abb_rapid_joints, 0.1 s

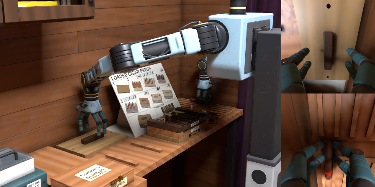R joints 72 68 -109 74 87 -54 -81, 436 -507 17, 0 -9 -100, 0 100 -9, 15, tips 19 -15 131, 19 16 131, -19 16 131, -19 -16 131. L joints 75 40 -100 65 -93 67 26, 552 293 57, 0 0 -100, 100 -1 0, 85, tips 19 51 131, 19 -51 131, -19 -50 131, -19 51 131. Torso joints 863. Base. Camera -542 1417 617, 58 -78 -25, -80 -60 -1
T_ROB_R: MoveAbsJ [71.7,68.4,-109.0,73.9,87.0,-54.3,-80.7], vmax, fine, tool0;
T_ROB_R: g_MoveTo 15.0;
T_ROB_R: Set_thumb [18.6,-15.3,130.8];
T_ROB_R: Set_index [18.6,15.9,131.0];
T_ROB_R: Set_middle [-18.6,15.6,130.7];
T_ROB_R: Set_ring [-18.6,-15.7,130.5];
T_ROB_L: MoveAbsJ [74.5,40.3,-100.2,65.1,-92.8,66.9,26.2], vmax, fine, tool0;
T_ROB_L: g_MoveTo 85.2;
T_ROB_L: Set_thumb [18.7,50.6,131.5];
T_ROB_L: Set_index [18.6,-50.8,130.9];
T_ROB_L: Set_middle [-18.6,-50.4,131.3];
T_ROB_L: Set_ring [-18.6,50.7,131.2];
Set_torso [863.1];
Set_base [0.0,0.0,0.0];

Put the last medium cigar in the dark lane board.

T_ROB_R: MoveAbsJ [74.3,72.8,-108.4,80.0,84.6,-57.2,-78.9], vmax, fine, tool0;
T_ROB_R: g_MoveTo 0.1;
T_ROB_R: Set_thumb [18.6,-10.6,129.4];
T_ROB_R: Set_index [18.6,8.1,128.3];
T_ROB_R: Set_middle [-18.6,8.9,128.3];
T_ROB_R: Set_ring [-18.6,-9.1,128.2];
T_ROB_L: MoveAbsJ [74.5,40.4,-100.2,65.4,-92.8,66.9,26.3], vmax, fine, tool0;
T_ROB_L: g_MoveTo 85.6;
T_ROB_L: Set_thumb [18.7,50.8,131.5];
T_ROB_L: Set_index [18.6,-51.1,130.5];
T_ROB_L: Set_middle [-18.6,-50.7,131.3];
T_ROB_L: Set_ring [-18.6,51.1,131.2];
Set_base [0.2,-0.2,0.0];
